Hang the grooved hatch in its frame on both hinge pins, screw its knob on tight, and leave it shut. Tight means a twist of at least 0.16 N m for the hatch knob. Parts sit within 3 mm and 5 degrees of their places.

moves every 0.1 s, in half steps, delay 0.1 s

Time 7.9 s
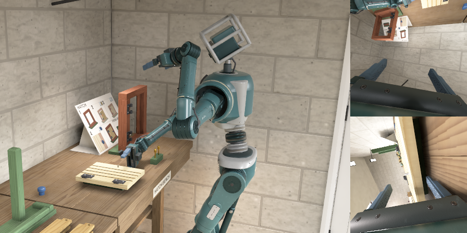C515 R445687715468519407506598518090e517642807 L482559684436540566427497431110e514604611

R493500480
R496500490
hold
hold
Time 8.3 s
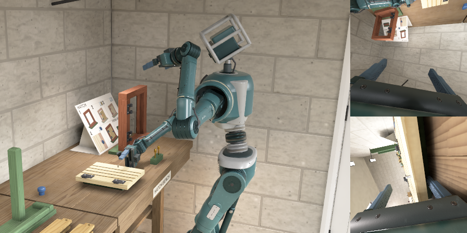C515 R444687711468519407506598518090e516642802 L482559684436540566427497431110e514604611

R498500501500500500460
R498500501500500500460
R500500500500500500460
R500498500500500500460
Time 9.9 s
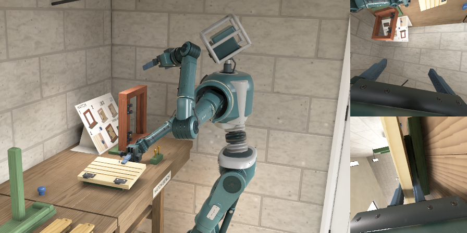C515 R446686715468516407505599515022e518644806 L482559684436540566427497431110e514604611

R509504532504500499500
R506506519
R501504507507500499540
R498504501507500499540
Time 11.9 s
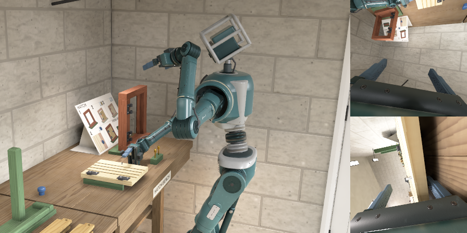C515 R446687718468516407505599515090e519644810 L482559684436540566427497431110e514604611

R489496469496500501500
R491496471
hold
R498498494
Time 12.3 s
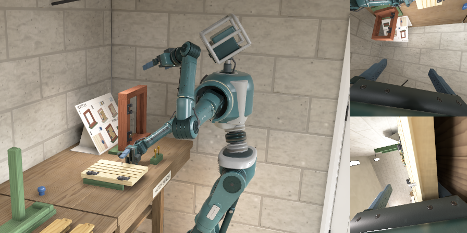C515 R444686712468514406504599513090e517644802 L482559684436540566427497431110e514604611

hold
R500500500500500500460
R500500500500500500460
R500500500500500500460
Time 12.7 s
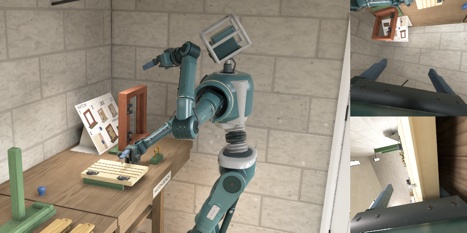C515 R444686712468514406504599513081e517644801 L482559684436540566427497431110e514604611

R500496500500500500460
R499496498500500500460
R499496498500500500460
R499498498500500500460
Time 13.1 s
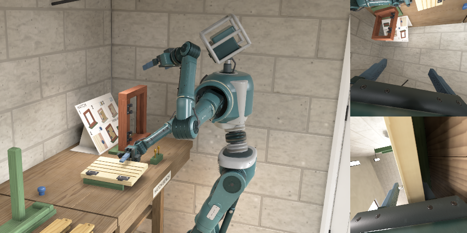C515 R444686712467513406504599513045e517644801 L482559684436540566427497431110e514604611

R500498497500500500460
hold
hold
R500494500
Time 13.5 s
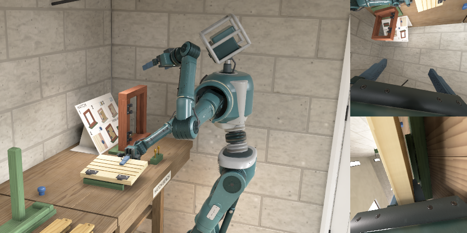C515 R444686712467514406505599513022e517644801 L481559684436540566427497431110e514604611

R501482502
R501470502
R500458500
R502448499
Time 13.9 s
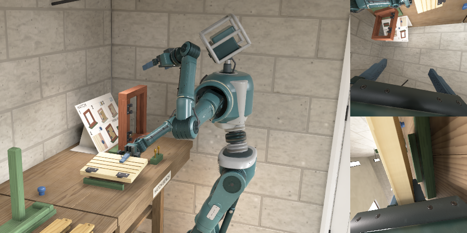C515 R444683712467514407505599513022e517643803 L481559684436540566427497431110e514604611

R502450499498498504500
R503462500
R501478502
hold
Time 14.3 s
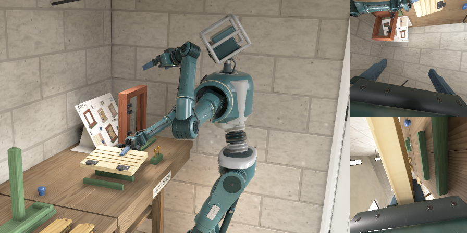C515 R444674712468514406504599514022e515639809 L482559684436540566427497431110e514604611

R500496500
hold
hold
R500496500497500503500
hold
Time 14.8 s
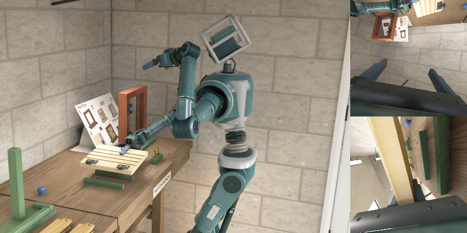C515 R444673712468514406504599514022e515639809 L482559684436540566427497431110e514604611

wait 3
R503496500
hold
hold
R500496500
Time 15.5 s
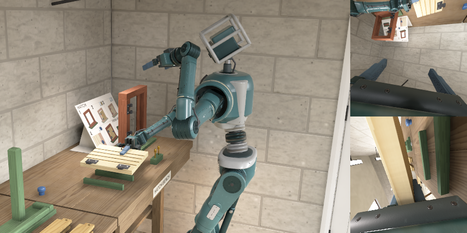C515 R444673712468514406504599513022e515639809 L482559684436540566427497431110e514604611

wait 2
R507490508497500505500 L504504510506506495500
R514486519498500510500 L506510522512514490492
R523480538500500518500 L509518540523524480500
R532470552501500526500e528498569 L513522555530534471491
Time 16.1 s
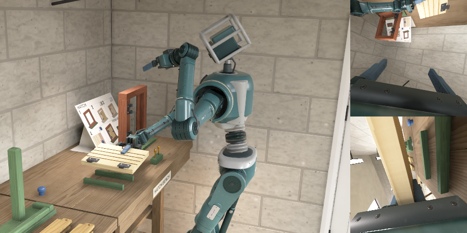C515 R445672713468513406502599513022e516640812 L482560685439540569425501434109e514606612

R544464565501498531500e538498581 L518522561538540464500
R549460574502498536500e552504582 L521518561541540459494
R551460577503498537500e563506578 L521514558541540456500
R551458577502498538500e564504571 L520510554540538452494
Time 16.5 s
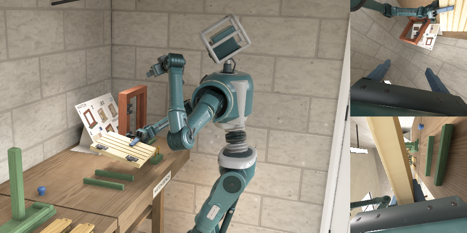C515 R454666727465508407480597516022e525639829 L485565698473528592415538463090e511617616

R550460579500498537500e568502566 L521506548540536449500
R548462580502498536500e571498560 L517504544539534447493
R545470585505498533500e573494556 L513502542535534446500
R539478591506500532500e573492550 L510500539532532443494
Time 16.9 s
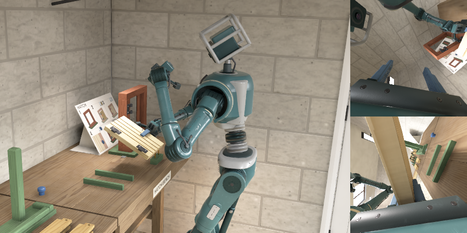C515 R465657745465502406455587519022e539639844 L489567709506502600433574502077e509630622

R533486596506504532500 L504502539528528438500
R531490600508504530500 L500504537524528436494
R528494603509504529500 L496506538521526436500
R527496604509506529500 L490510540517524435493
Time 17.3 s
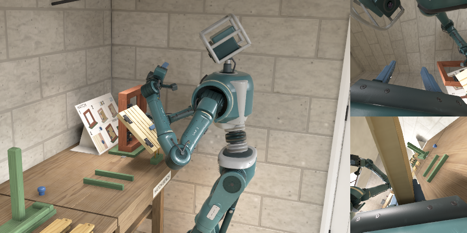C515 R472654762463500407438575524022e555636854 L489568717521477595470591529067e509640630

R527498604508506527500 L486516544510520433500
R527498604508506527500 L484522546506520431494
R525498602508506527500 L482530550502518432500
R521498601511506528500e540470518 L480540557496516432493
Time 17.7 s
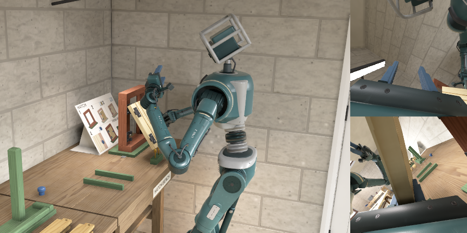C515 R479654788459499409424556533022e569631860 L486572728518453587530586540051e511646634

R512498593511508528500 L480552562489512430500
R503500582511510528500 L481560564484510429495
R491504569512514526500 L485568566479510433500
R480504562514518528500 L490572564476508439496
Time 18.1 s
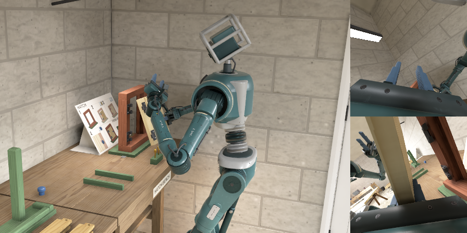C515 R482654808455499411417535542022e576627863 L482583741501454589574560531039e510644633

R475504559514518528500 L493574556473504447500
R473506555514516525500 L498572549472502456500
R477504547513516524500 L500570543473500463500
R482502540510514521500 L502570538471500467500
